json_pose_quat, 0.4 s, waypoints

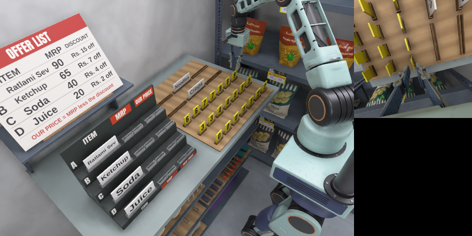R 538 -334 106, 0 0 -100, 100 2 0, 20. Base. Camera -25 639 847, 52 -48 -70, -75 -66 -10
{"arm": {"position": [0.538, -0.334, 0.106], "rotation": [0.001, 0.702, 0.712, 0.002], "gripper": 0.020}, "base": [0.000, 0.000, 0.000]}

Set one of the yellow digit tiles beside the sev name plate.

{"arm": {"position": [0.537, -0.333, 0.064], "rotation": [0.002, 0.701, 0.713, -0.002]}}
